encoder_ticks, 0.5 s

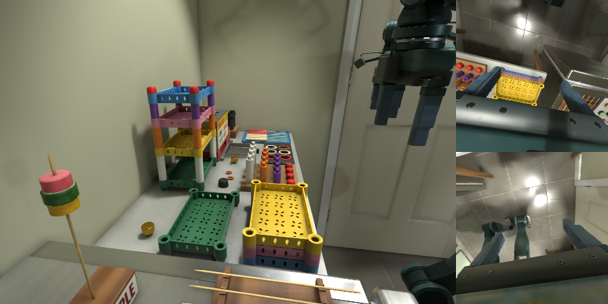R joints 112 72 -96 126 -76 98 -126, 347 -288 233, 0 0 -100, 0 -100 0, 110. L joints 103 20 -86 86 -78 99 -113, 473 49 267, 0 0 -100, 0 100 0, 110. Torso joints 341. Base. Camera 700 481 379, 14 -92 -36, -99 -15 -2
3317,2866,954,3476,1182,3161,617,110,3218,2271,1071,3022,1156,3177,766,110,341,0,0,2048

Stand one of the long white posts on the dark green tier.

3315,2868,953,3472,1180,3159,611,110,3218,2266,1069,3015,1155,3177,764,110,341,20,-12,2013
